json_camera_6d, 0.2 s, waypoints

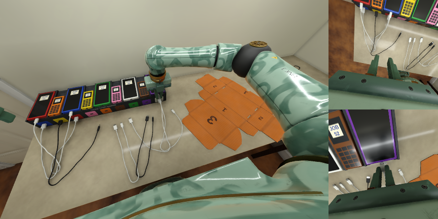R -28 -70 567, 0 55 84, 96 -23 15, 11. L -402 23 265, 0 56 83, 96 -23 15, 25. Base. Camera 1267, 0 -56 -83
{"right": {"position": [-0.028, -0.070, 0.567], "rotation": [-0.279, -0.803, 0.527, 0.960, -0.232, 0.154], "gripper": 0.011}, "left": {"position": [-0.402, 0.023, 0.265], "rotation": [-0.277, -0.799, 0.534, 0.961, -0.231, 0.153], "gripper": 0.025}, "base": [0.000, 0.000, 0.000]}

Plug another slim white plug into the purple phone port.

{"right": {"position": [-0.029, -0.075, 0.570], "rotation": [-0.278, -0.805, 0.524, 0.961, -0.231, 0.153], "gripper": 0.005}, "left": {"position": [-0.402, 0.023, 0.265], "rotation": [-0.277, -0.799, 0.534, 0.961, -0.231, 0.153], "gripper": 0.025}, "base": [0.000, 0.000, 0.000]}
